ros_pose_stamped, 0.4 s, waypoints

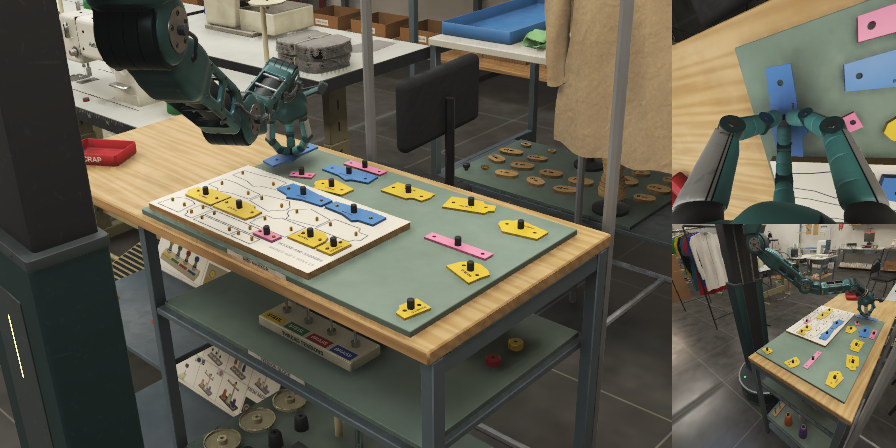R 607 412 56, 21 24 -95, -59 -74 -32, 7, tips 0 -12 151, 10 6 152, -10 6 152. Base. Camera -480 -1097 725, 56 71 -42, 77 -64 -5
pose: {position: {x: 0.6067, y: 0.4122, z: 0.0560}, orientation: {x: -0.931, y: 0.327, z: -0.061, w: 0.148}}
gripper: {position: 0.0068}
thumb: {thumb_x: 0.0000, thumb_y: -0.0117, thumb_z: 0.1513}
index: {index_x: 0.0099, index_y: 0.0057, index_z: 0.1517}
middle: {middle_x: -0.0104, middle_y: 0.0060, middle_z: 0.1516}
base: {forward: 0.0000, left: 0.0000, turn_left: 0.000}

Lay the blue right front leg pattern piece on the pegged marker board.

pose: {position: {x: 0.6114, y: 0.3784, z: 0.0977}, orientation: {x: -0.968, y: 0.137, z: -0.211, w: 0.011}}
gripper: {position: 0.0000}
thumb: {thumb_x: 0.0000, thumb_y: 0.0000, thumb_z: 0.1452}
index: {index_x: -0.0063, index_y: -0.0038, index_z: 0.1413}
middle: {middle_x: 0.0061, middle_y: -0.0037, middle_z: 0.1412}
